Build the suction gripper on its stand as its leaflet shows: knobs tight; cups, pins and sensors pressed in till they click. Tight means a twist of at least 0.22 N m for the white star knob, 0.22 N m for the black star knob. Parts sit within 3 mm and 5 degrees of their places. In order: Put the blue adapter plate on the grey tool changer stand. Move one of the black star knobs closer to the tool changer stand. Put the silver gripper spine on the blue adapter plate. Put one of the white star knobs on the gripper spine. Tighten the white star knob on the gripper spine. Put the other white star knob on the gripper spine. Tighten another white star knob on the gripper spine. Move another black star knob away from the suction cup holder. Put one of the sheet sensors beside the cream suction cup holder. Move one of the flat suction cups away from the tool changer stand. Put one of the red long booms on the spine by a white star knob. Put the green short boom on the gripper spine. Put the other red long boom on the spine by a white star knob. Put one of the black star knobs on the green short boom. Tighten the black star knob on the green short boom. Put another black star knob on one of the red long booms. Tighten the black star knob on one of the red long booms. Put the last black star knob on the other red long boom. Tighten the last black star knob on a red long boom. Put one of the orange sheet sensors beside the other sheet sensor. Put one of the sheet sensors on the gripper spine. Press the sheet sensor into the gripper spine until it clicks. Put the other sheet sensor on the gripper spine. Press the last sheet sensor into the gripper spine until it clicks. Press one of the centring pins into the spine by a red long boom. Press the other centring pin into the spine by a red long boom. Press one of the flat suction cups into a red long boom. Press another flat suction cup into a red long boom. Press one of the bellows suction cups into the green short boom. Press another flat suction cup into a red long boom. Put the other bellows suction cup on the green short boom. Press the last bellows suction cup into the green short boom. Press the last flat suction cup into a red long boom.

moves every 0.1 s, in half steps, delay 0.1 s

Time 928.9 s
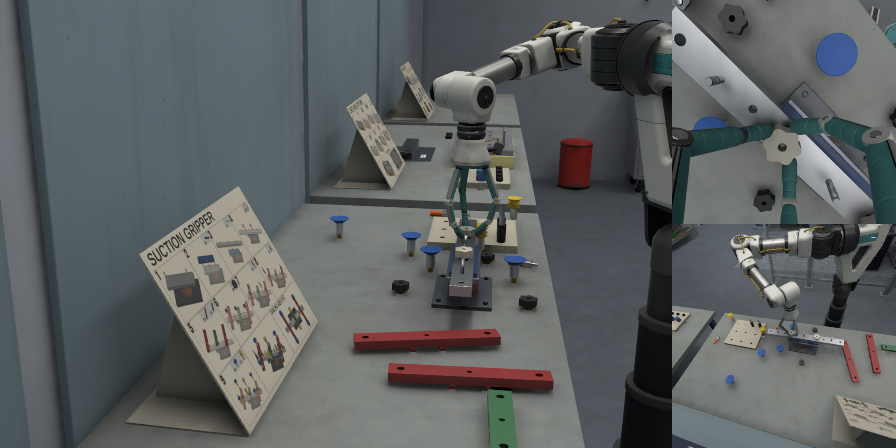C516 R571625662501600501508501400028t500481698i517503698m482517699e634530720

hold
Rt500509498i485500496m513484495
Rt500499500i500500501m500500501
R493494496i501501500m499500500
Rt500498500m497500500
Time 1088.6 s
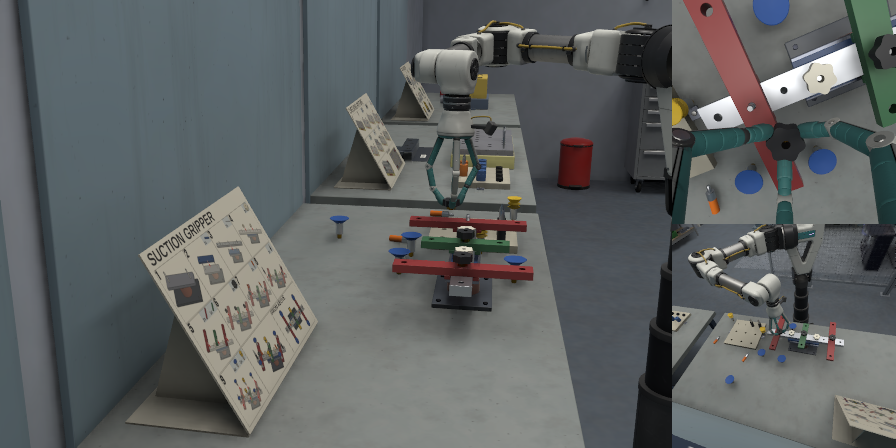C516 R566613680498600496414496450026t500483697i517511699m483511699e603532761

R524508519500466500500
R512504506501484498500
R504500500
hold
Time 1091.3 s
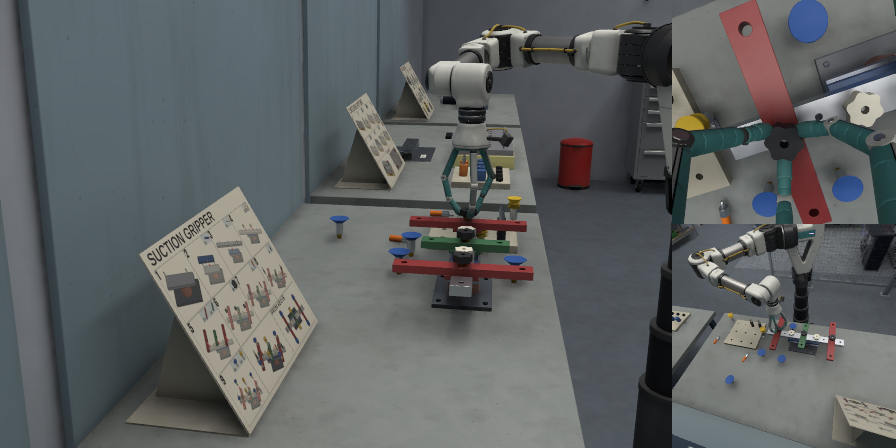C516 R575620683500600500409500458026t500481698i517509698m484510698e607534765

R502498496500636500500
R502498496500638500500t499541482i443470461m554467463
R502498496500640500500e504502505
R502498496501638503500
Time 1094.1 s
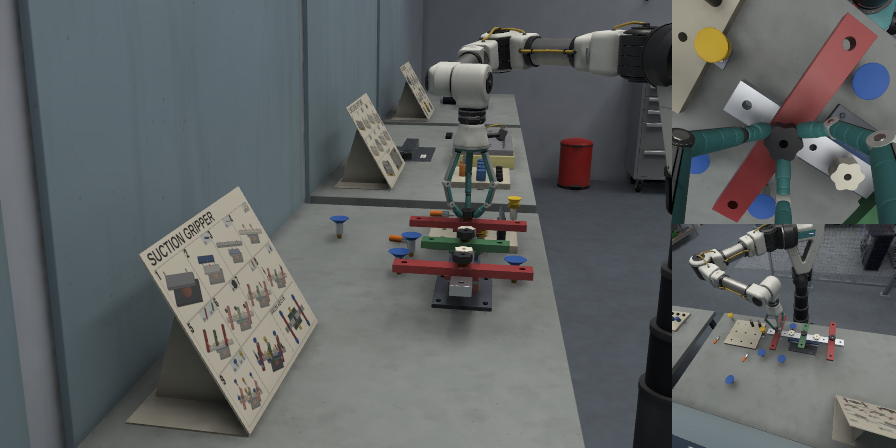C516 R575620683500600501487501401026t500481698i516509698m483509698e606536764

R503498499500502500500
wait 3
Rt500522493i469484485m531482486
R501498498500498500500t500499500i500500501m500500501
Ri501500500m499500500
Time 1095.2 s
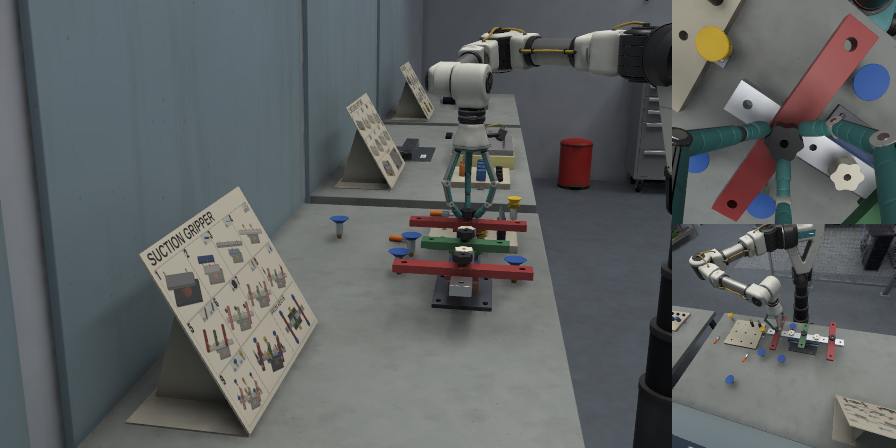C516 R575620683500600501493501400032t500478699i519512699m480511699e606536764

R504496497501364498500t500493501i506502501m495504501e500494500
R501498498501358498500t500494501i506502501
R501496498500356500500t500499501i502501501
R503496499500356500500m501500500
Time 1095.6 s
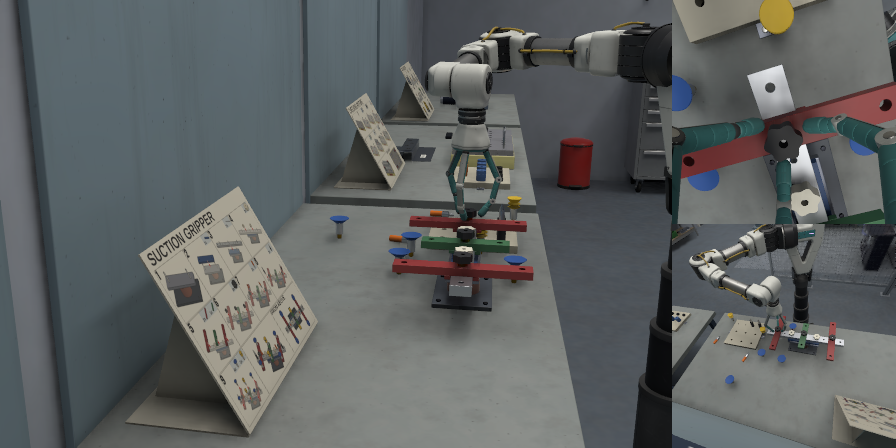C516 R575620683501600501562501421045t500470699i525514699m475514700e606536764

R505496498500356500500m501500500
R504498497500356500500i499500500e506498505
R504498497500356500500
R503498499500356500500
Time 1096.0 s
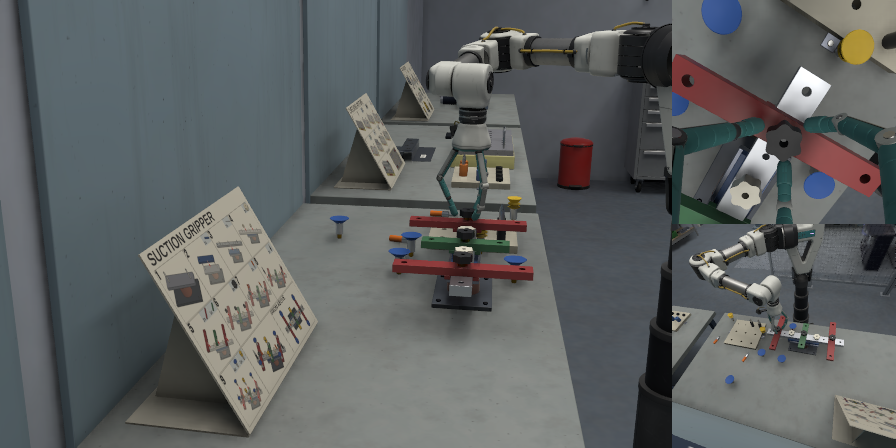C516 R575620683500600501600500492045t500471700i525514700m476515700e606536764

R503498499501356498500e504494505
R503496499501356498500
R502496496500356500500
R504496497500358500500
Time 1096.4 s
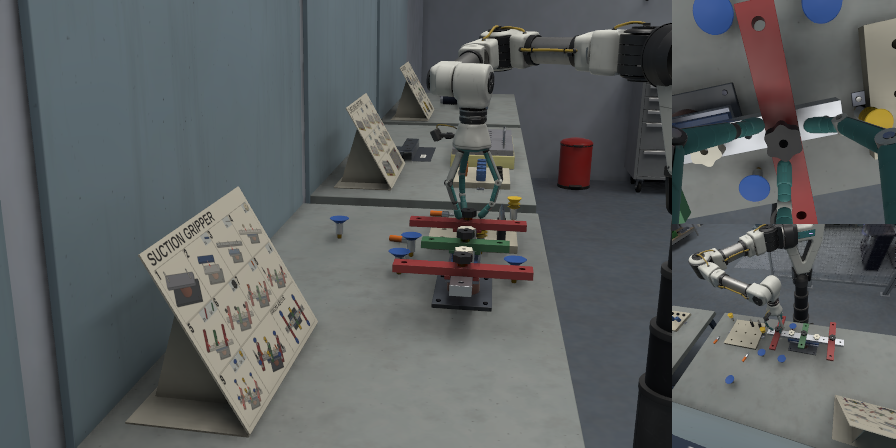C516 R575620683499600501573500568045t500471700i525515700m476515700e606535764

R503496499500358500500
R503496499500356500500e508496506
R501496498501356498500
R503496499501356498500
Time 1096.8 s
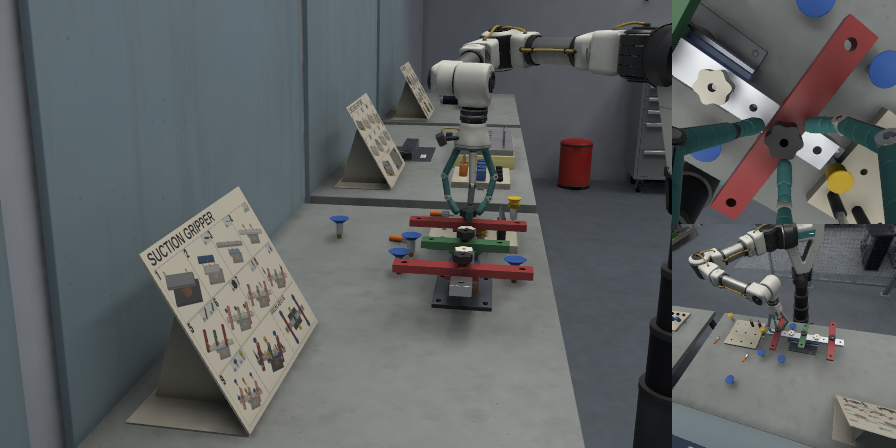C516 R575620683499600501499499600045t500471700i525515700m476515700e606535764

R503498499501356498500
R503498499500356500500e508500506
R503498499500356500500
R503496499500356500500
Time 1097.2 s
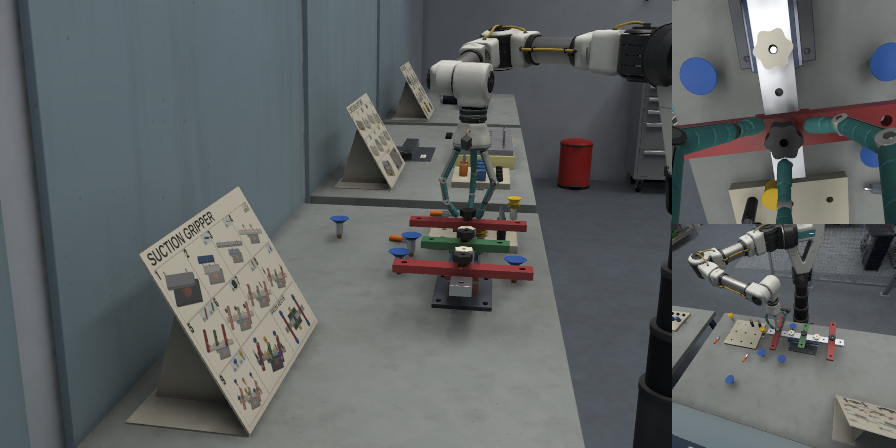C516 R575620683499600500426499567045t500471700i525515700m476515700e607535765

R504496497501356498500e502496501
R504496497501356498500
R502498496501364498500
R502498496501402498500
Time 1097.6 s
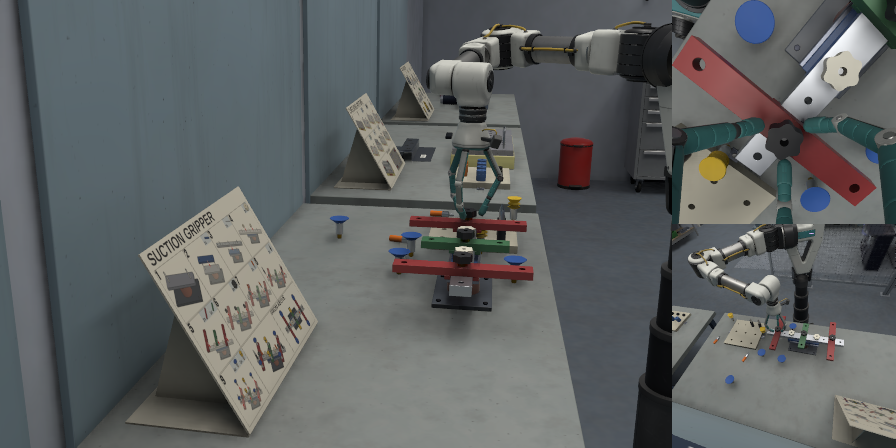C516 R575620683500600500400500490045t500471700i525515700m476515700e607534765

hold
R503496499500480500500
hold
hold
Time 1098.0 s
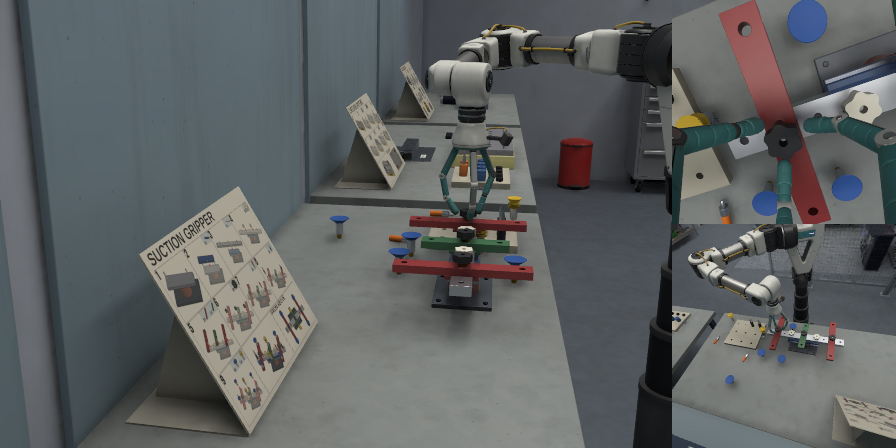C516 R575620683500600500413500450045t500471700i525515700m476515700e606534764

hold
R502498496500502500500t500506500i495497500m505497500
R502498496500510500500t500511500i490494500m509494500
R503498499500548500500t500507498i492495498m508495498
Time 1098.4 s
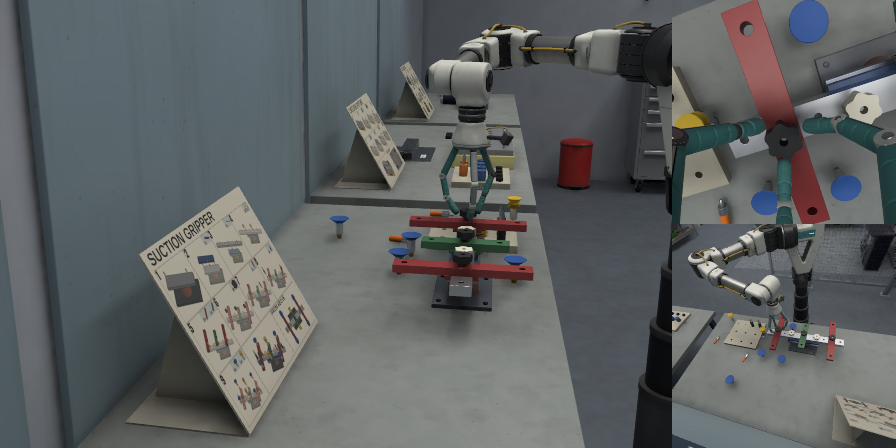C516 R575619683500600500414500450038t500475700i522513700m478513700e606534764

R503498499500590500500t500501500i499499500m501499500e506500505
R503498499499622502500t500508498i492496497m508495497
R504498497501636503500t500516495i480490493m518488493
R504498497501642503500t500525492i470484488m528482488e504498505
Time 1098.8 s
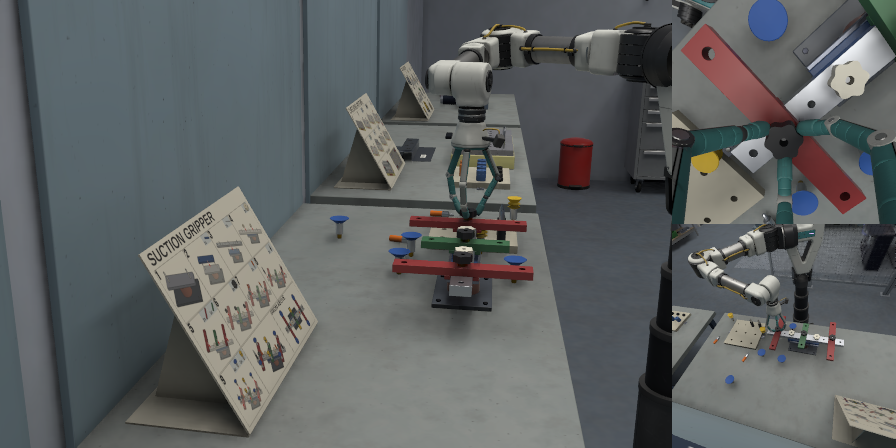C516 R575620683500600500400500497029t500479699i519510699m482511699e607534765

R504498497499644502500t500524491i469484487m529482487
R501498498499644502500t500523492
R503498499499644502500
R503496499500644500500
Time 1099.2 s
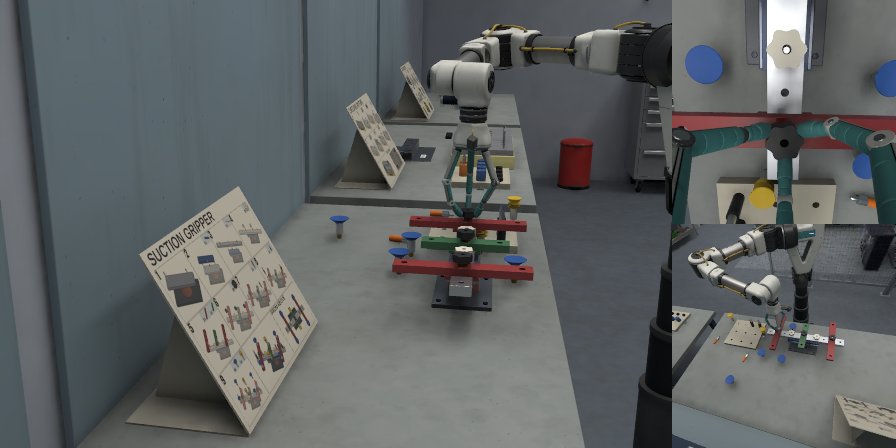C516 R575620683499600500430499571027t500481699i517510699m483511699e607534765

R503498499500644500500e502498501
R503498499500644500500
R503496499501644503500
R503496499501644503500
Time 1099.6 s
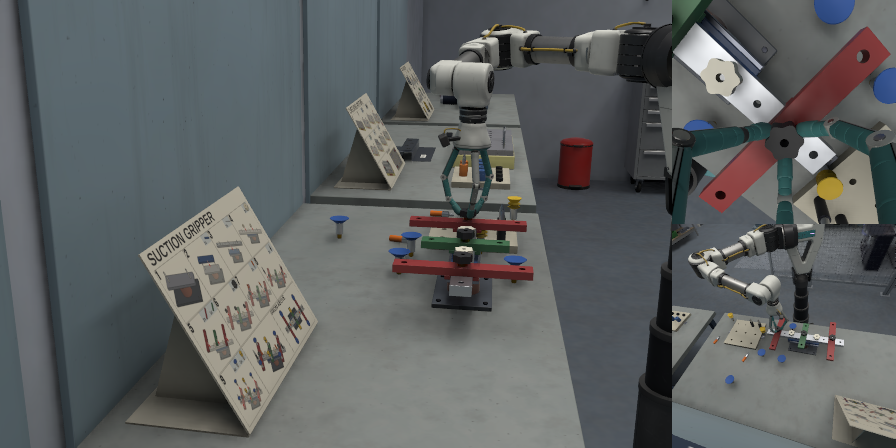C516 R575620683499600500505500600027t500481699i517510699m483511699e606534764

R503498499501644503500
R503498499499644502500e504502502
R503498499499644502500
R503496499499644502500
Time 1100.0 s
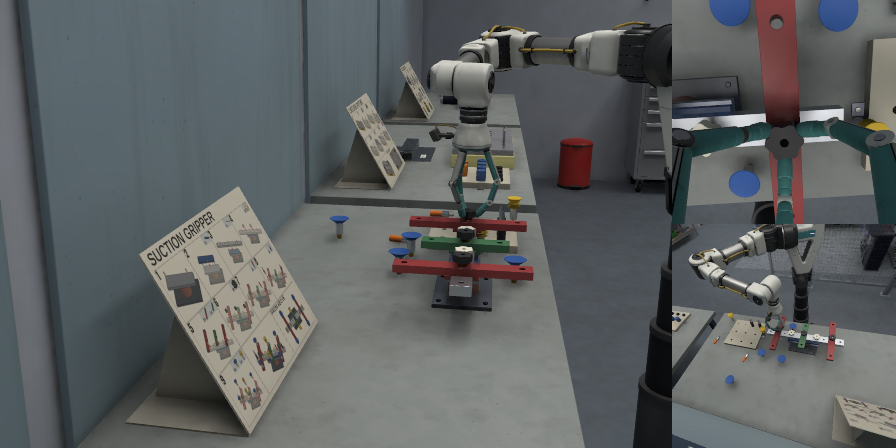C516 R574620683499600501577500564027t500481699i517510699m483511699e606535764

R504496497500642500500m528481488
R504498497500642500500e502502501
R504498497502644501500
R504496497501644503500
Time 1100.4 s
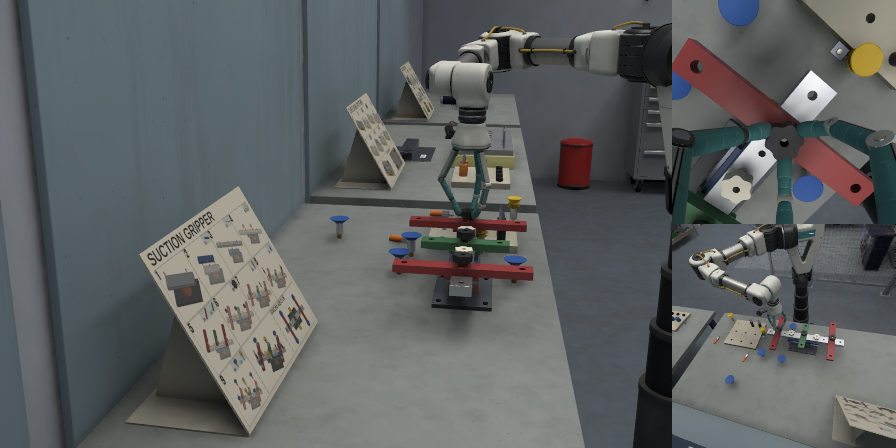C516 R575620683500600501599500487027t500481699i517510699m483511699e606535764

R504498497501644503500
R503498499499644502500e508502506
R503496499499644502500
R503496499500644500500i469485487
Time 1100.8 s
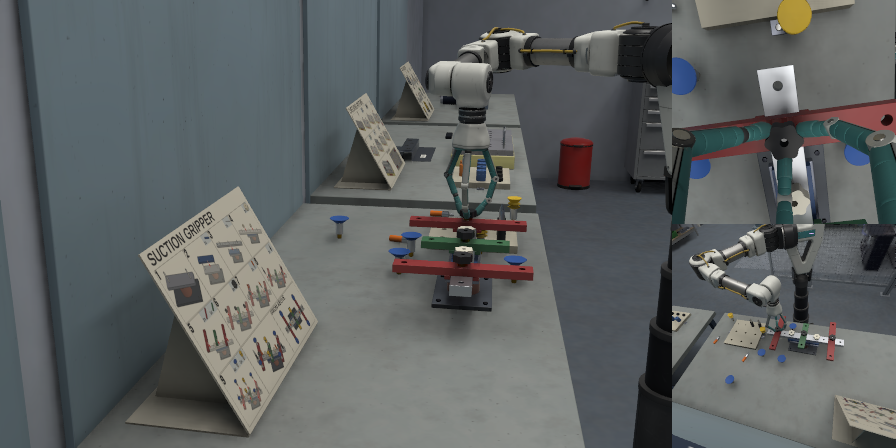C516 R575620683500600501557501418027t500481699i517510699m483511699e606536764

R502498496500636500500
R502498496500598500500
Re504496505
R502496496502520501500
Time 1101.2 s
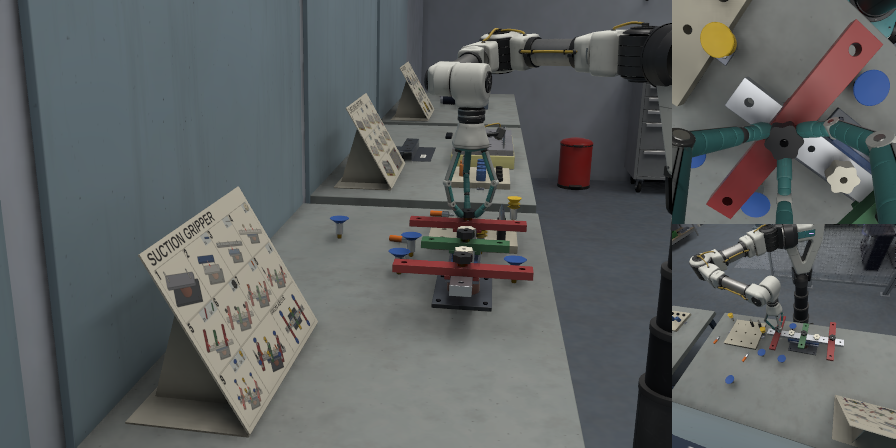C516 R575620683501600500491500400027t500480699i517510699m483510699e606536764

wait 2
R501496498500500500500
Rt500511497i484492495m515490495
R501496498500498500500t500499500i500500501m500500501
Ri501500500m499500500
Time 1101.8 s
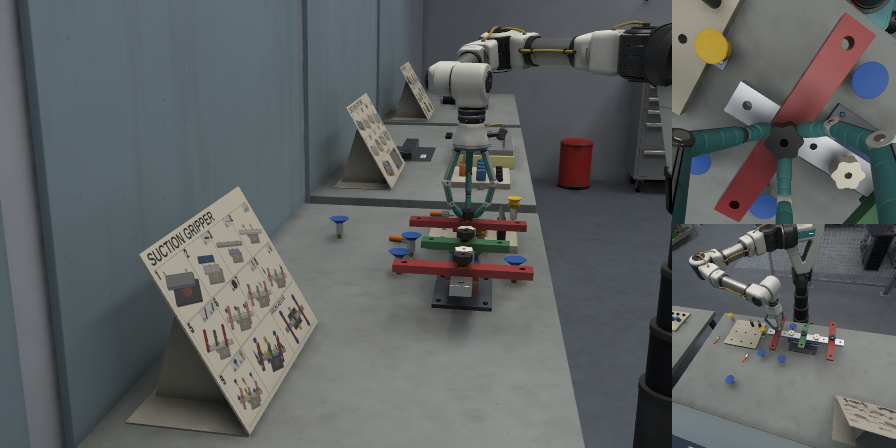C516 R575620683501600501487501401027t500480699i517510699m483510699e606536764

Rt500499500i501501500m499501500
R504498497500474500500t500499499i501501499m498501499
R504498497500432500500t500498500i501501500m498501500
R504498497500392500500t500494500i505503500m495503500
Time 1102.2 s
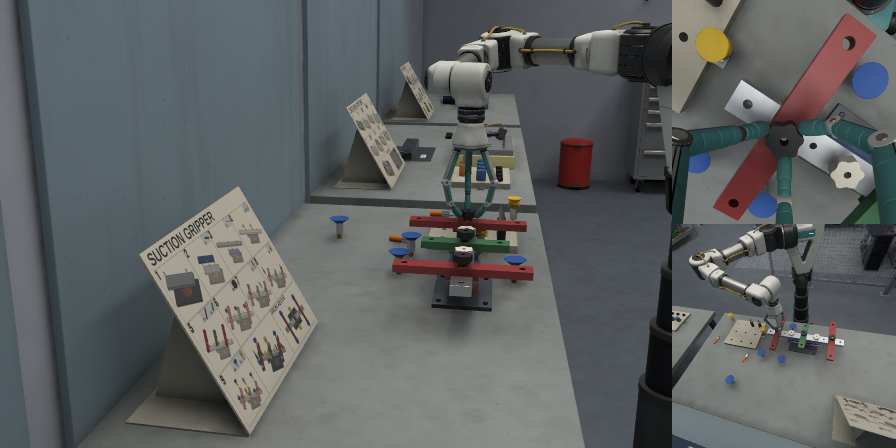C516 R574620683501600501490501401032t500478699i520511700m481511699e606536764

R503498499500370500500
R503498499501360498500e503494504
R503498499501358498500
R504498497501356498500
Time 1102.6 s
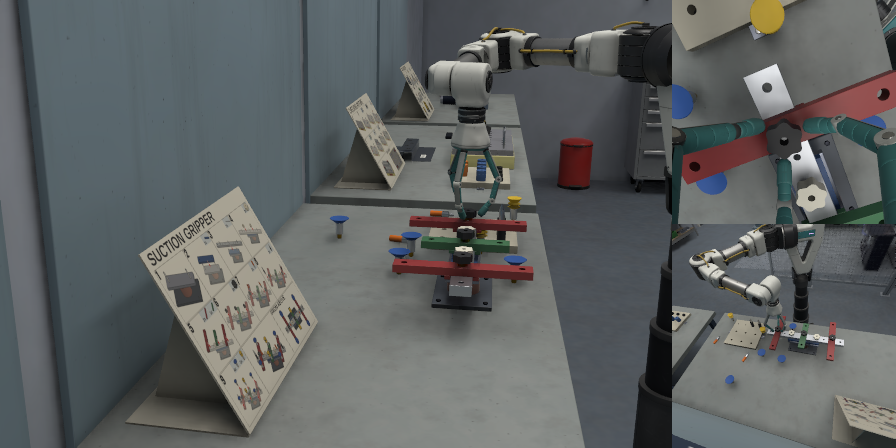C516 R575620683500600501554501416043t500472699i524514700m476514699e606536764

R504498497500356500500t500500501
R505498498500356500500
R504498500500356500500e509496509
R503498499500356500500
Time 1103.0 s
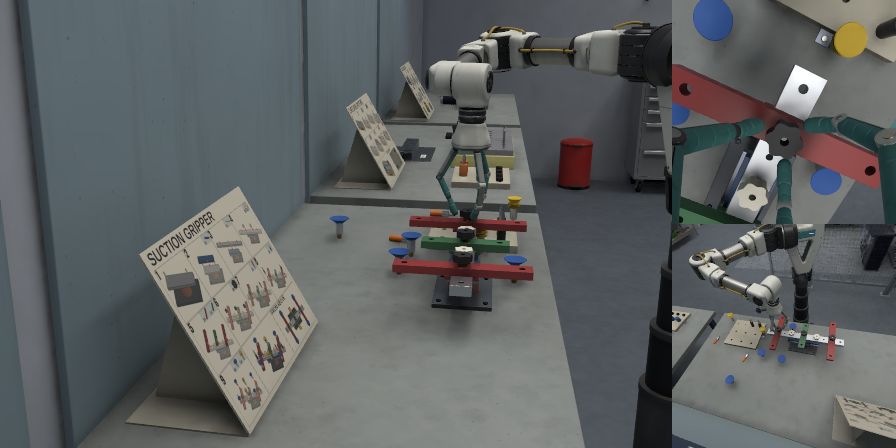C516 R575620683500600502599500483044t500472700i525514700m476514699e606535764

R501498498500356500500
R503498499500356500500
R503498499500356500500e508496506
R503498499501356498500
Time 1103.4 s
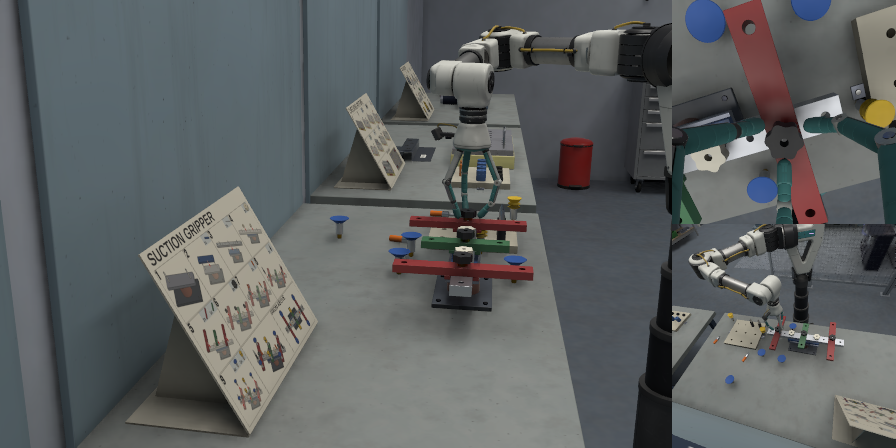C516 R574620683499600501579500561044t500472700i525514700m476514699e606535764

R504498497501356498500
R502496496501356498500
R503498499500356500500
R503496499500356500500e508498506
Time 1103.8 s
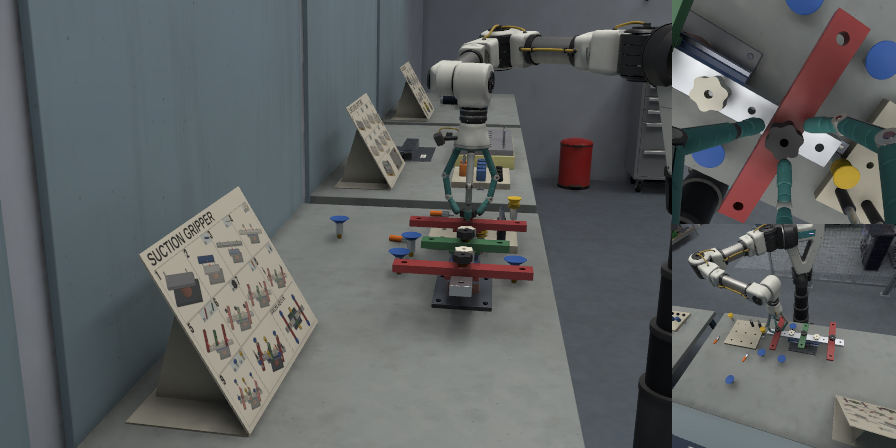C516 R575620683499600501508499600044t500472700i525514700m476514699e606535764

R503498499500356500500
R501496498501356498500
R503498499501358498500e507496508
R503498499501358498500
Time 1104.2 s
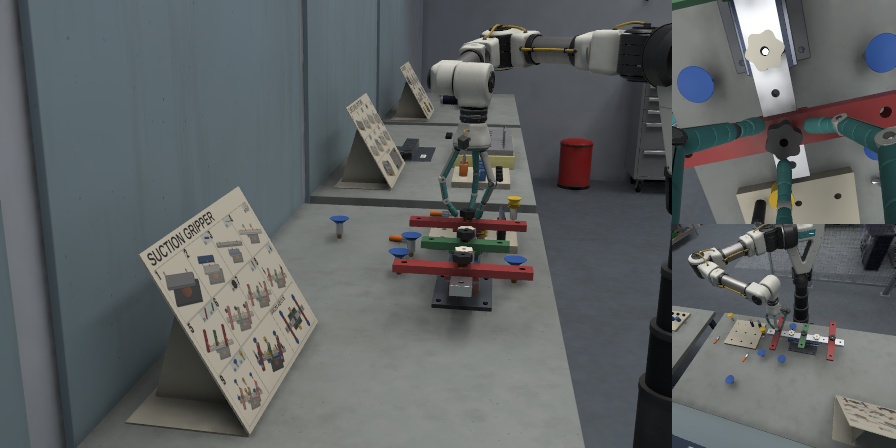C516 R575620683499600500432499573044t500472700i525514700m476514699e607534765

R504498497501356498500
R504498497501356498500
R502498496501356498500e504498506
R501498498499382497500
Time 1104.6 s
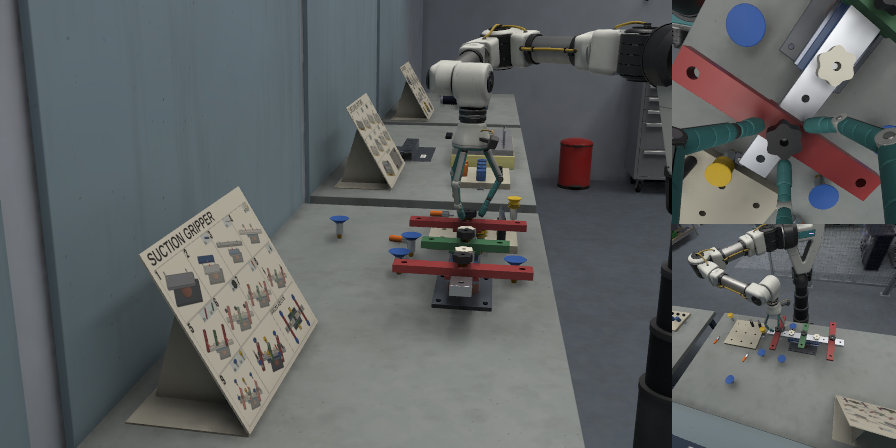C516 R575620683500600500400500500044t500472700i525514700m476514699e606534764

R503498499500424500500
hold
hold
R504496497500498500500
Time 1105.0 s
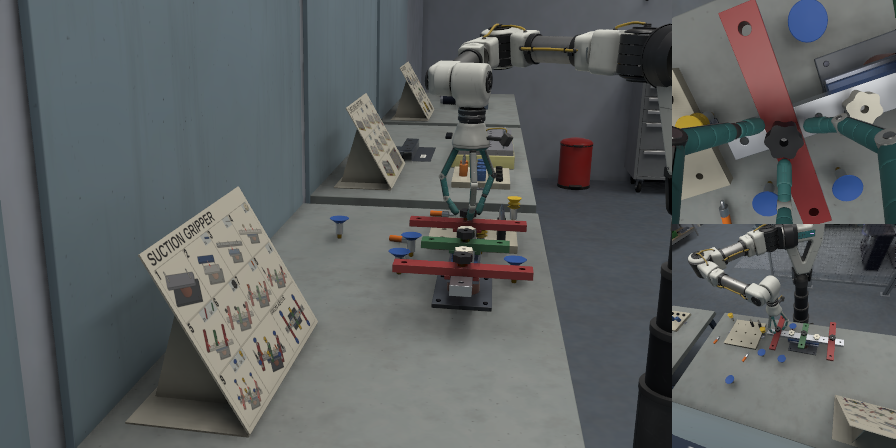C516 R575620683500600500414500449044t500472700i525514700m476514699e606534764

hold
Rt500504500i497498500m502498500
R501498498500502500500t500509500i492495500m507496500
R501498498500510500500t500506500i491494500m509495500
R503498499500548500500t500506500i495497500m504498500
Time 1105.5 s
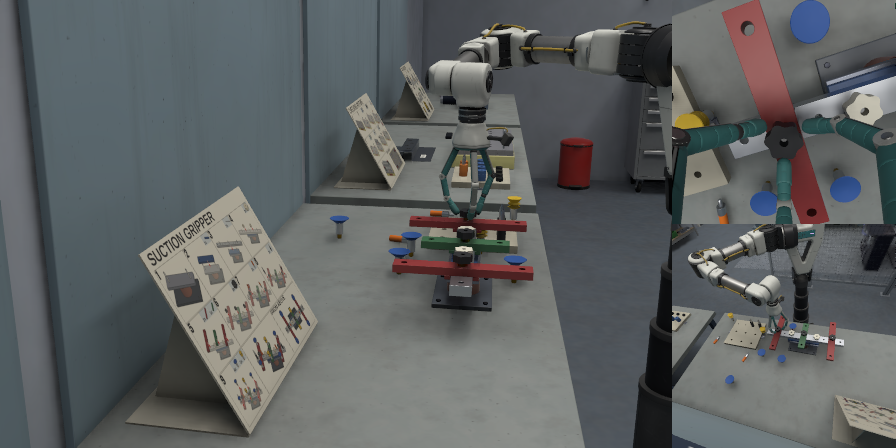C516 R575620683500600500414500449037t500476700i522513700m478513699e606534764

R503498499500590500500t500503499i498499499
R503498499499622502500t500511496i487494495m510493496e508500506
R504498497501636503500t500519493i476488490m522485491
R502498496501642503500t500521493i472486489m525484490
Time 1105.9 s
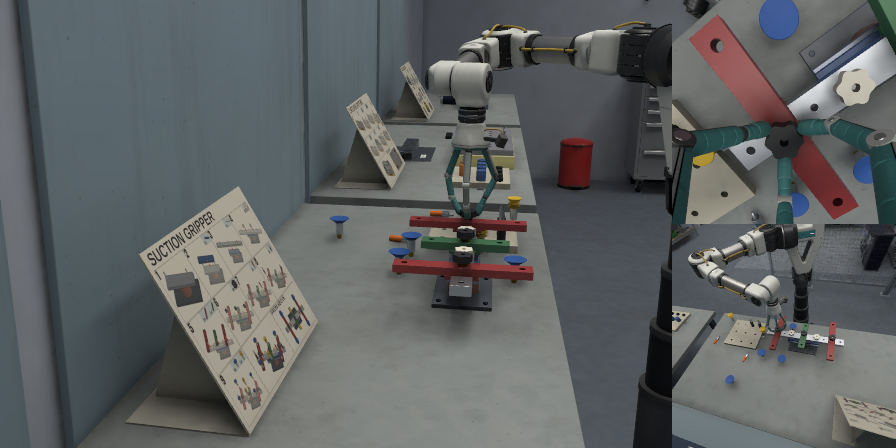C516 R575620683500600500401500487029t500479700i519510700m482511699e607534765

R502496496499644502500t500521492i472486488m525484489
R501496498499644502500t500521493i472486489m526483489e506502505
R503496499499644502500t500522492i472486488m527483488
R503496499499644502500i471485488
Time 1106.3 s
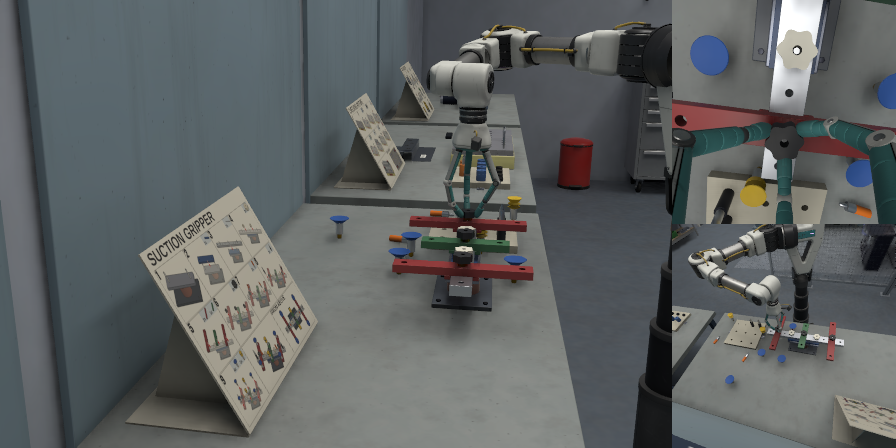C516 R575620683499600500422499563027t500481699i517510699m483511699e607535765

R503496499499644502500t500523492i470485487m528482487e504498502
R503496499500644500500
R503496499500644500500
R503496499500644500500
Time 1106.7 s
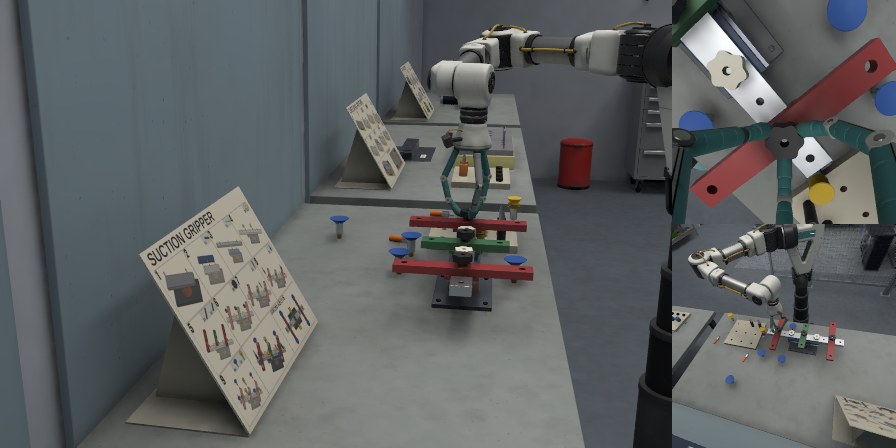C516 R575620683499600500494500600027t500481699i517510699m483511699e606534764

R503496499501644503500
R503496499501644503500e502500501
R503496499501644503500
R503496499499644502500
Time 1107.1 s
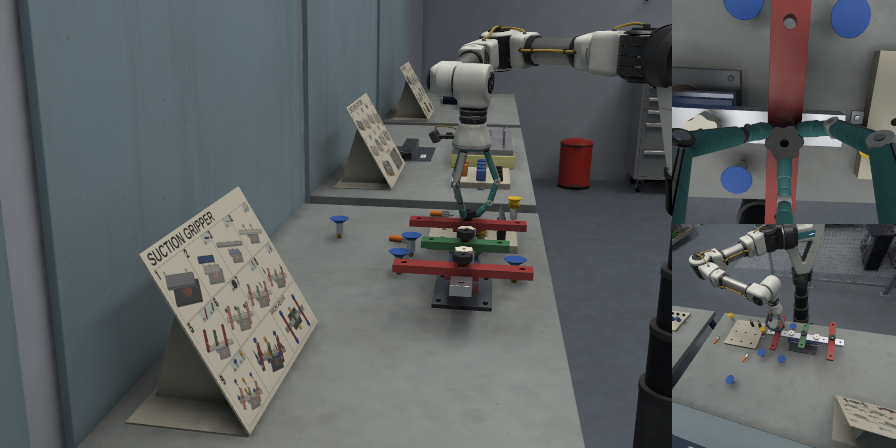C516 R574620683499600501569500572027t500481699i517510699m483511699e606535764

R503496499499644502500
R504496497500644500500e503500504
R504496497500644500500
R504496497502644501500
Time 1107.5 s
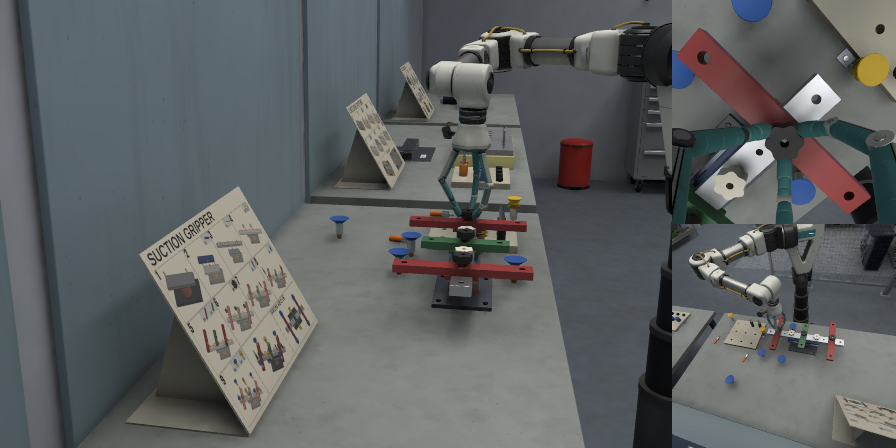C516 R574620683500600501600500497027t500481699i517510699m483511699e606535764

R504496497501644503500
R504496497501644503500
R504496497499644502500t500522493i469485487e505500503
R504496497500644500500
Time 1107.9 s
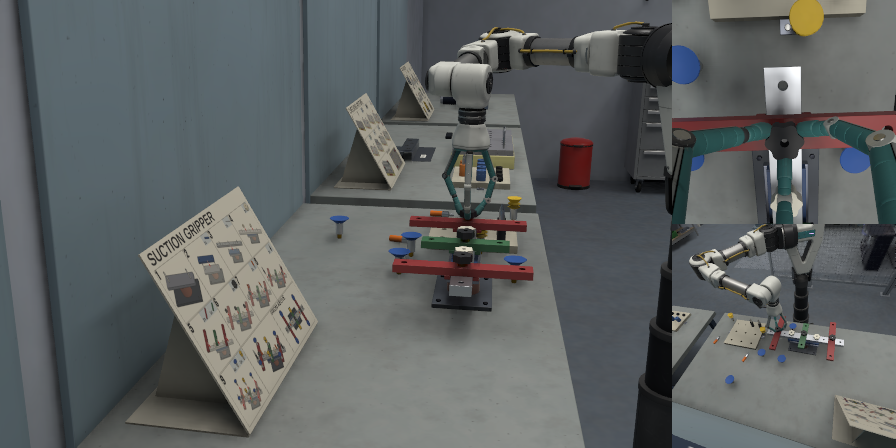C516 R575620683500600501566501425027t500481699i517510699m483511699e606536764

R504496497500636500500
R502496496500598500500
hold
R502496496500520500500
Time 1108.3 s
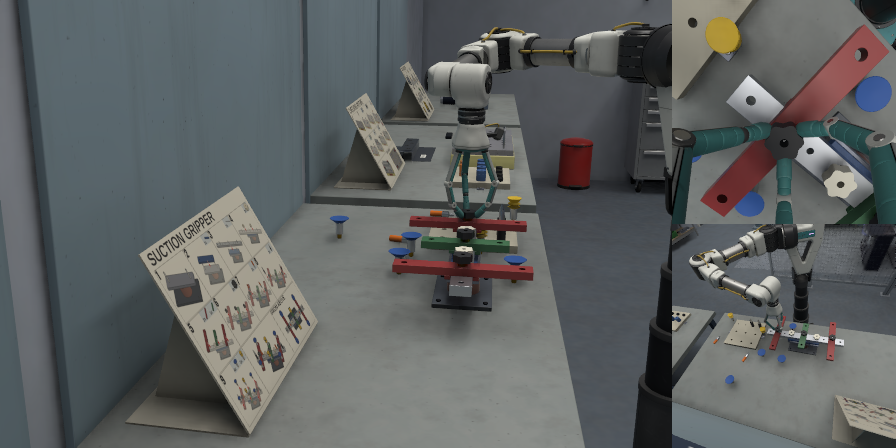C516 R575620683501600501496501400027t500481699i517510699m483510699e606536764

hold
hold
hold
Rt500512497i484493495m515491495
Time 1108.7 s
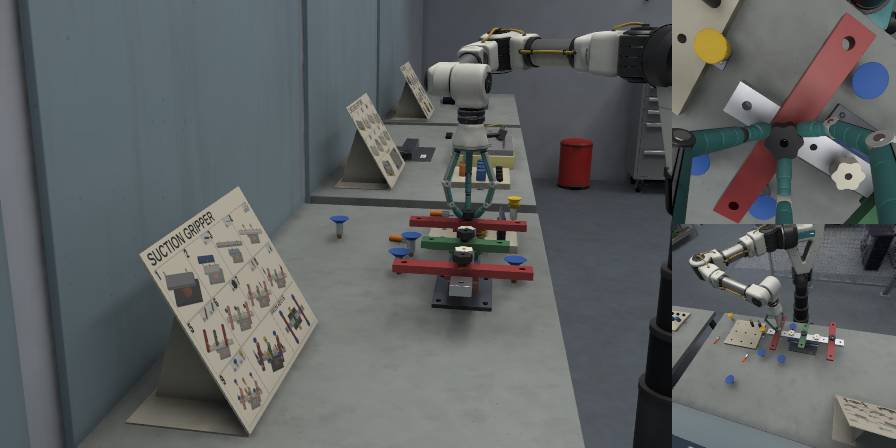C516 R575620683501600501487501401027t500480699i517510699m483510699e606536764

R504496497500498500500t500501500i500500501m500500501
Rt500499500i501500500m499500500
R503498499500490500500t500499500i501501500m499501500
R503498499500454500500t500499499i501501499m499501499
R503498499500412500500t500498499i502502499m498501499e504496502
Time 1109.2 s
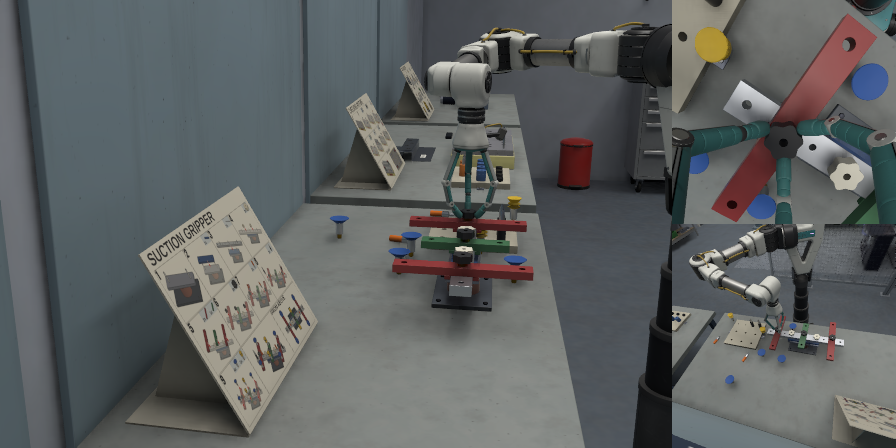C516 R575620683501600500490501400032t500478699i519511700m480511699e606536764

R503498499500378500500t500494500i505503500m495503500
R502498496500362500500
R502498496500358500500
R504498497500356500500e504496505
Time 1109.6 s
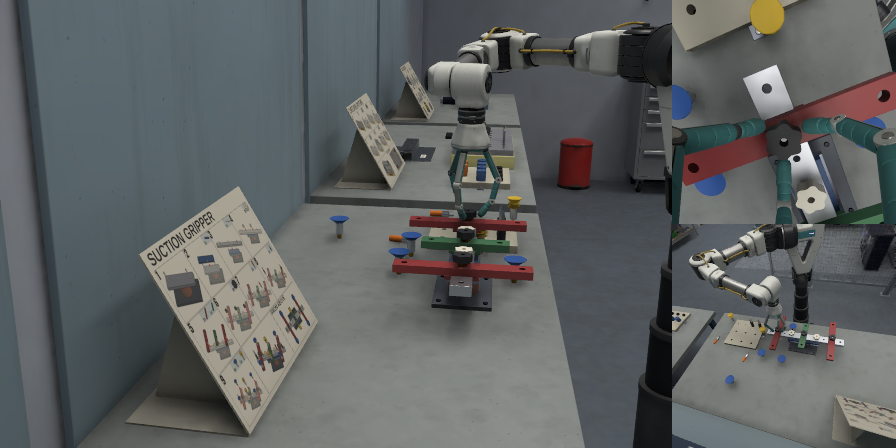C516 R575620683501600501555500416042t500472699i524514699m476514699e606536764

R503498499500356500500
R503496499500356500500
R503498499500356500500
R503498499500356500500e506494505
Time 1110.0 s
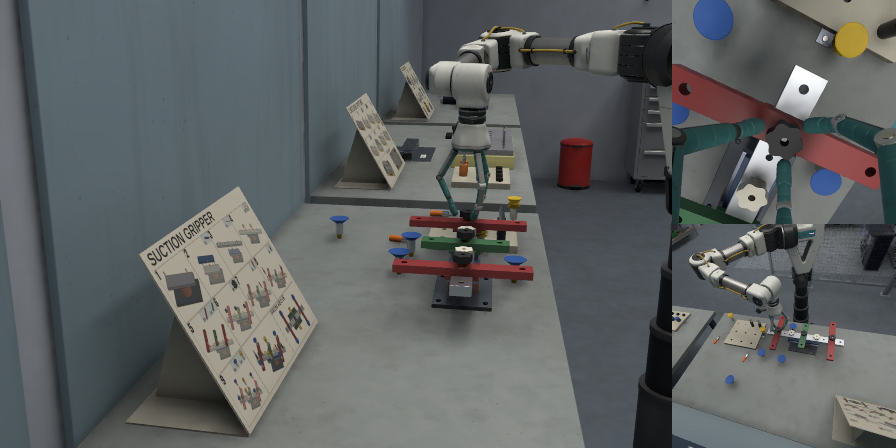C516 R575620683500600501599500484043t500472699i524514700m476514699e606535764

R503498499502356501500
R504496497500356500500
R504496497500356500500
R503498499501358498500
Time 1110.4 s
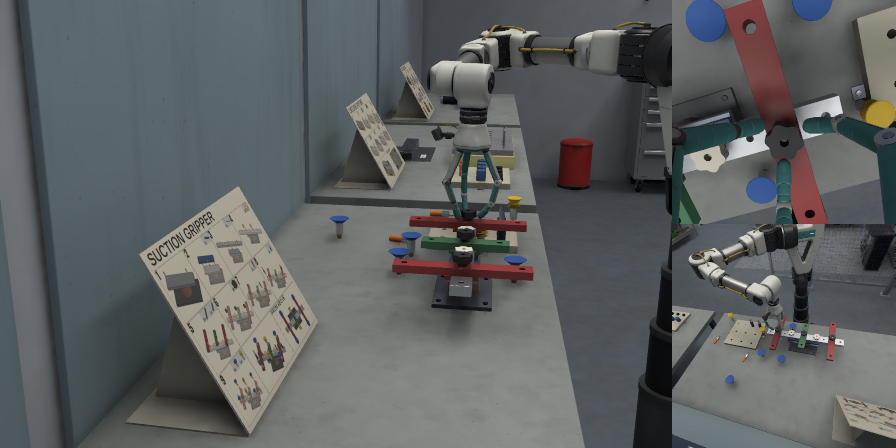C516 R575620683499600501579500562043t500472699i524514700m476514699e606535764

R503498499500358500500e508496506
R503498499500356500500
R503498499500356500500
R503498499501356498500
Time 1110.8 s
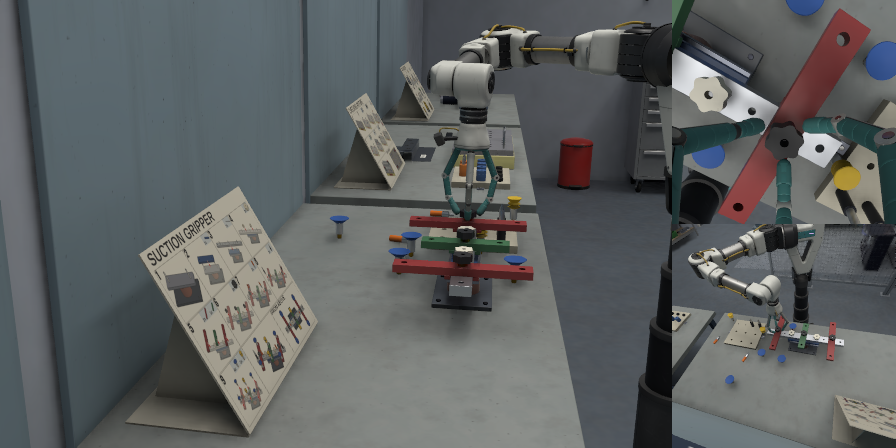C516 R575620683499600500508500600043t500472699i524514700m476514699e606534764

R503498499501356498500
R501498498501356498500e504498505
R504498497500356500500
R503496499500356500500
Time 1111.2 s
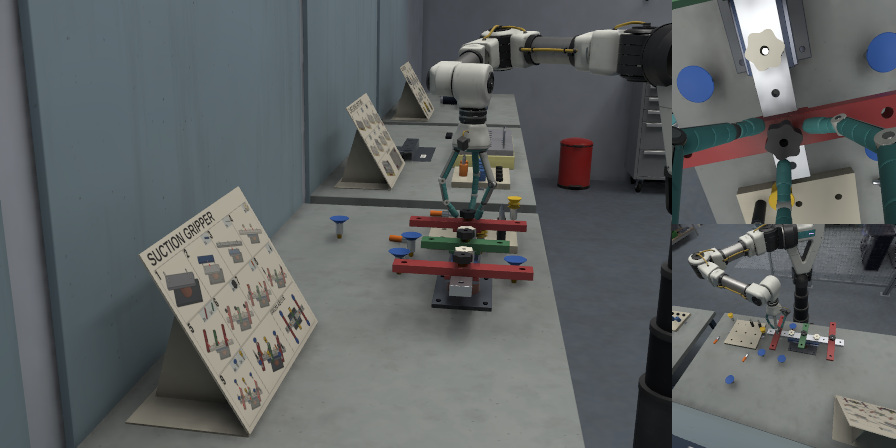C516 R574620683499600500432499573043t500472699i524514700m476514699e607535764

R504496497500356500500
R501498498501356498500e503496504
R501498498501356498500
R501498498501364498500
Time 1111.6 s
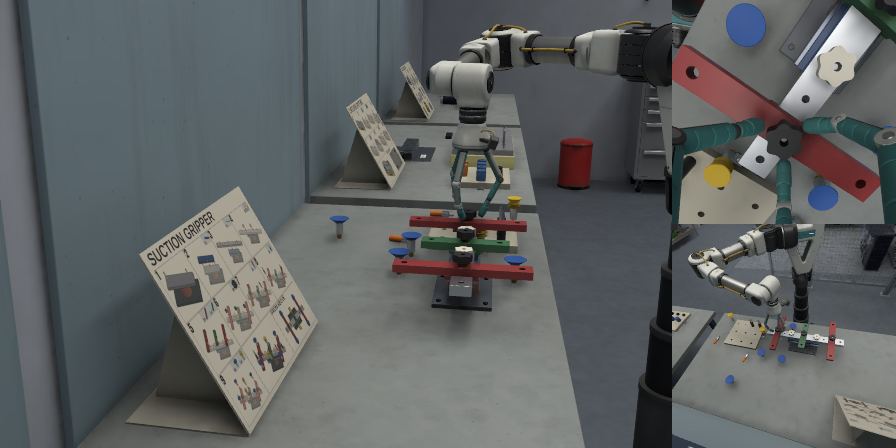C516 R575620683500600500400500499043t500472699i524514700m476514699e607534765

R504498497500402500500
hold
R504498497500480500500
hold
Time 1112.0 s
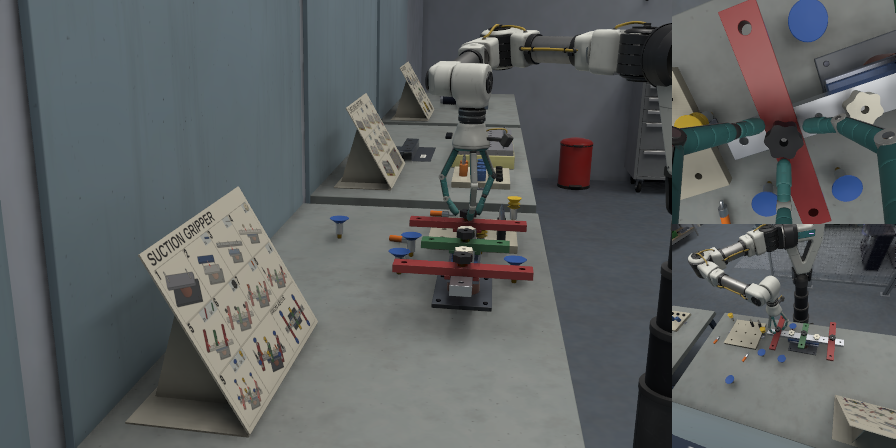C516 R575620683500600500414500449043t500472699i524514700m476514699e606534764

hold
hold
R503496499500502500500t500505500i495497500m504497500
R503496499500510500500t500511500i491495500m509495500
R503496499500546500500t500505499i493496498m507496498
